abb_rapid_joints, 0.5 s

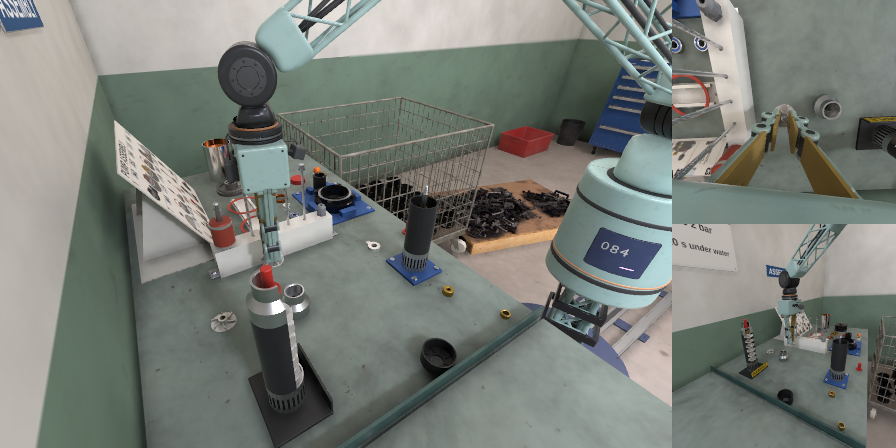R joints 39 55 70 0 55 -8, 792 -609 96, 2 -1 -100, 51 86 0, 16. Torso joints 144. Base. Camera 1116 -163 508, -64 -53 -55, -63 78 -1
MoveAbsJ [38.7,54.6,69.6,0.2,54.8,-8.3], vmax, fine, tool0;
g_MoveTo 15.6;
Set_torso [144.0];
Set_base [0.0,0.0,0.0];

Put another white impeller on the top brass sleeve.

MoveAbsJ [38.3,43.6,83.7,0.1,52.8,-13.3], vmax, fine, tool0;
g_MoveTo 9.0;
Set_base [-0.1,0.1,0.0];
